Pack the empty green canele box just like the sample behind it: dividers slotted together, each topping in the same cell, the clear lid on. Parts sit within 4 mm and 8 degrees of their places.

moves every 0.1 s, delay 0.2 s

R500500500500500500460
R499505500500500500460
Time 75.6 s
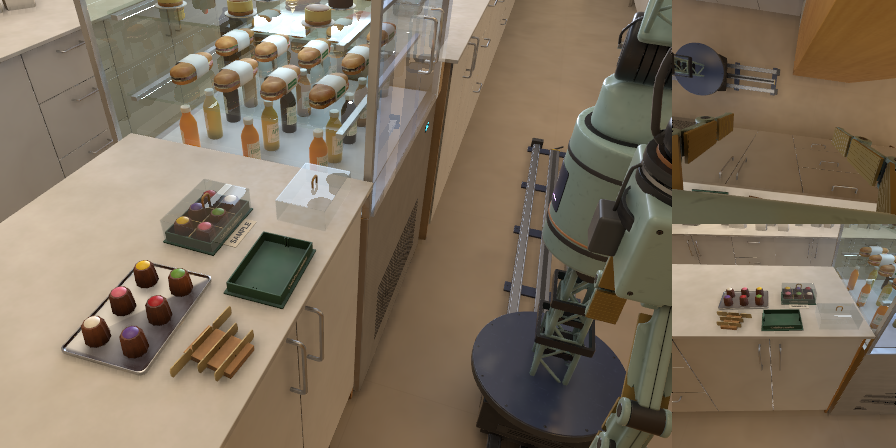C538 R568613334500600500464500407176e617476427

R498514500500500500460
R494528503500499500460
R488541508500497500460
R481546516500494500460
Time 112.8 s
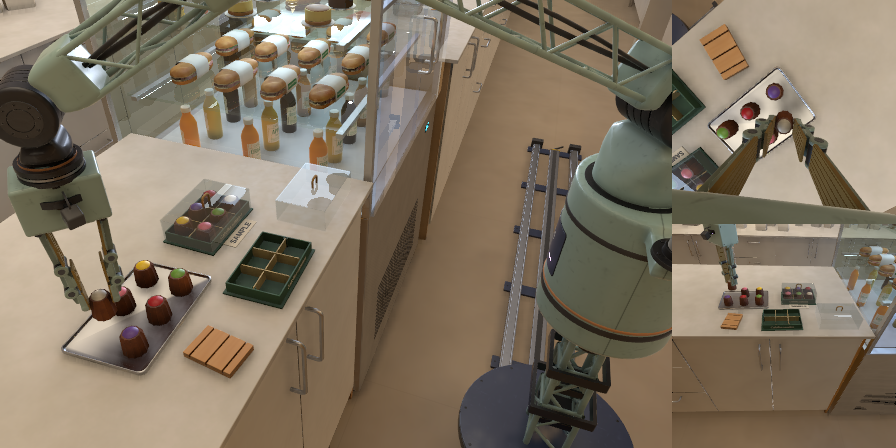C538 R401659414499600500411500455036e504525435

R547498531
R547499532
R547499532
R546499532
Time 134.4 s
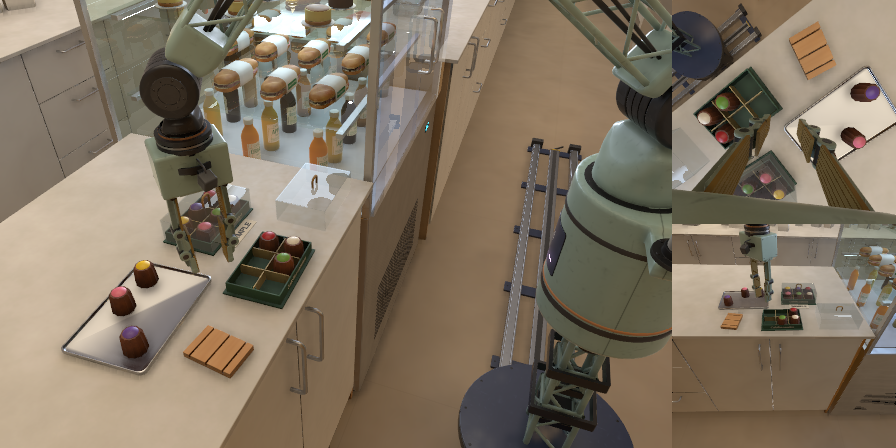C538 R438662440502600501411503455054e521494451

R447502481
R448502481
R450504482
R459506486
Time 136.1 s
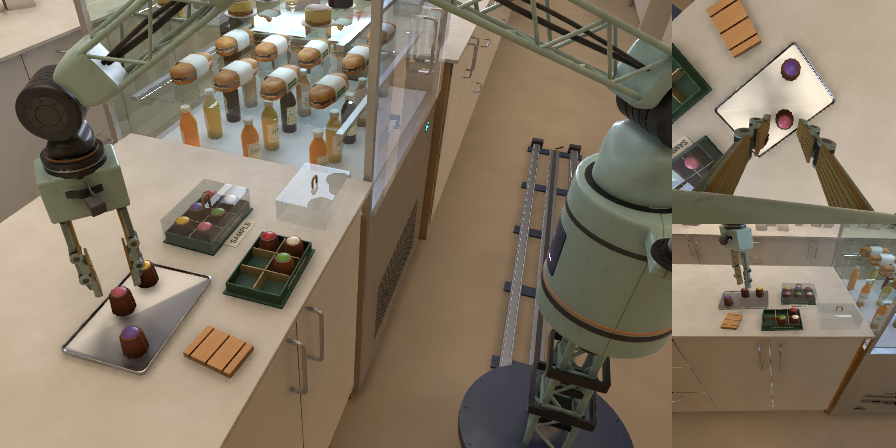C538 R400666427500600500411500455054e503524444

R500514499
R500507500
R500502500
hold
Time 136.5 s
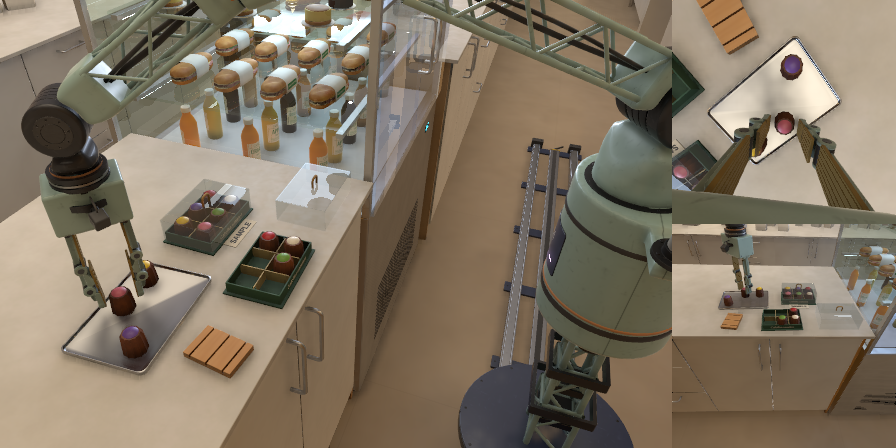C538 R400672427500600500411500455054e501528443

hold
R500500500500500500484
hold
hold
hold
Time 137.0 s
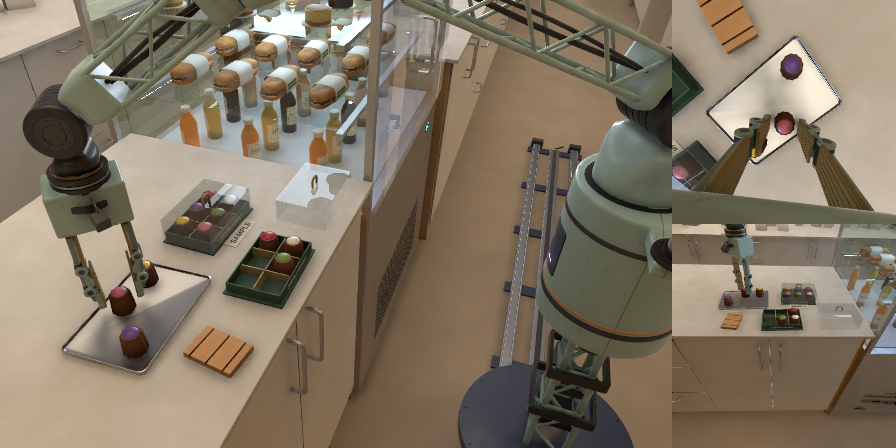C538 R400672427500600500411500455050e501528443

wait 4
R500500500500500500497
hold
hold
hold
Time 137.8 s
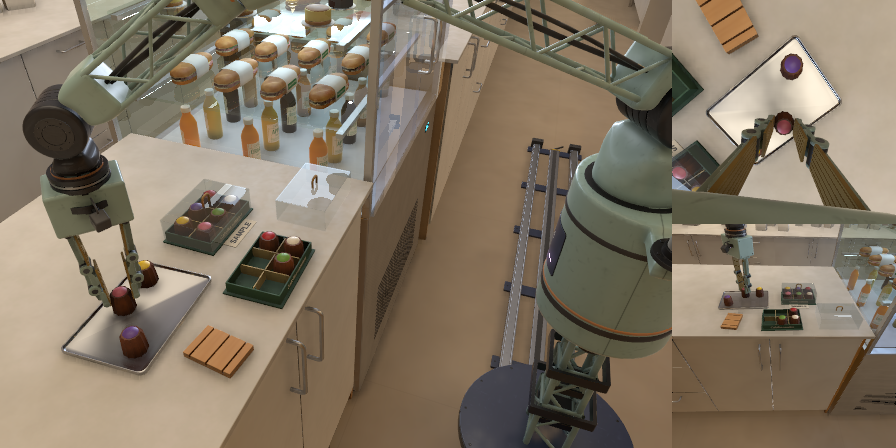C538 R400672427500600500411500455038e501528443

hold
hold
R500491500
R501480500
R507468501
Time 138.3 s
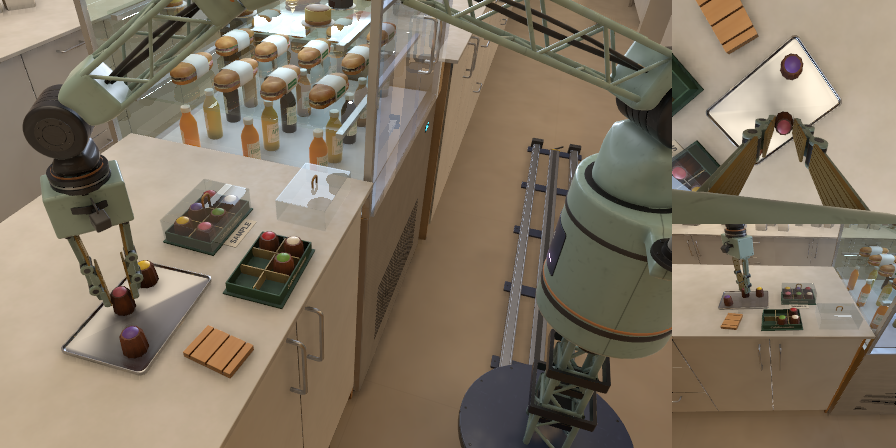C538 R400672427500600500411500455036e501528443

R516465503
R532473506
R547486509
R556496510
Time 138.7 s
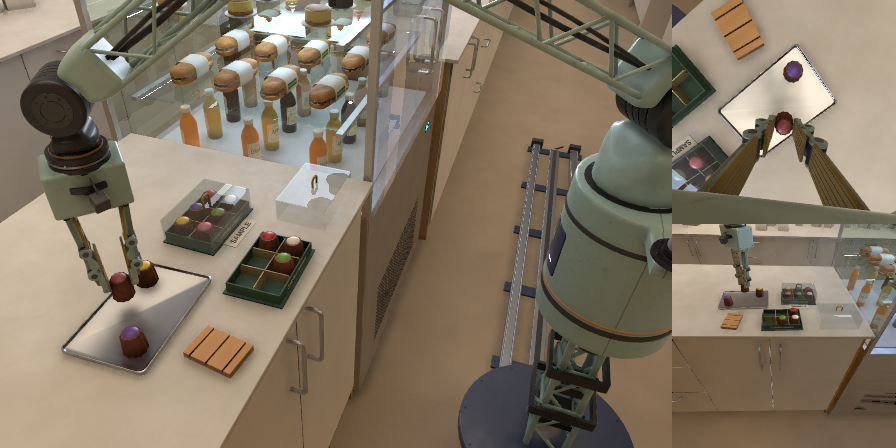C538 R403662428499600500411499455035e505519444

R558498510
R559498510
R558499511
R558499511
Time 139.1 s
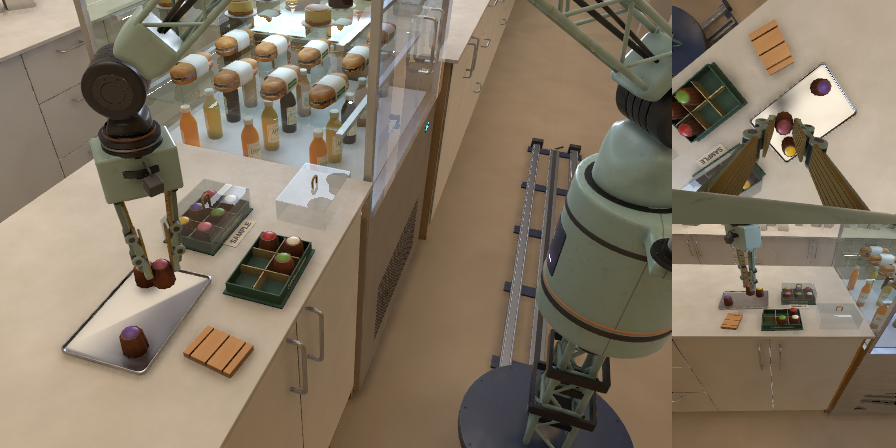C538 R424658431498600500411498455035e517500446

R558500511
R558500510
R554502510
R544504508
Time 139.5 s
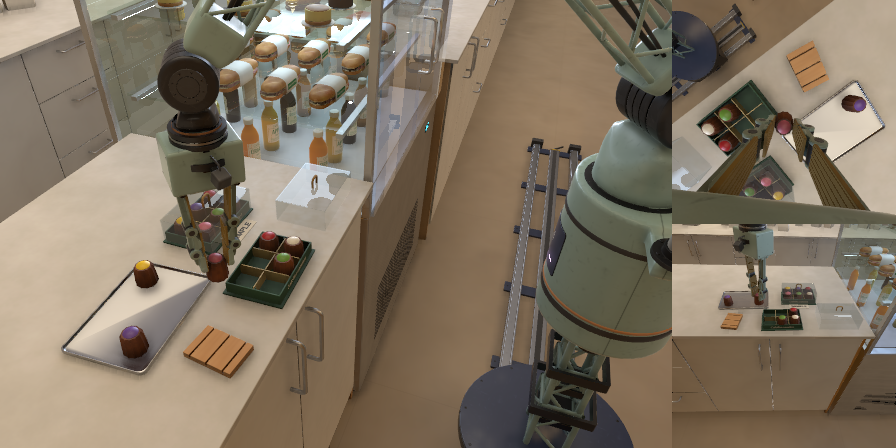C538 R448658435497600500411497455035e528485448

R532504506
R519504504
R510502502
hold
